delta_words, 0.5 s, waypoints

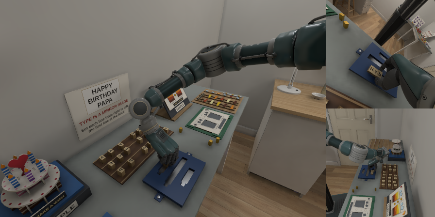R 17 454 407, -1 100 -1, 85 0 -52, 10, tips 16 29 124, 15 64 125, 6 45 63, -10 43 56, -22 42 51. Base. Camera 1284, 0 49 87, 100 -1 0

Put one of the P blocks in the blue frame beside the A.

R up 8 away 1 cw 1 open 14t500490501i500510501m500498509r500498505l500498505 B500500500
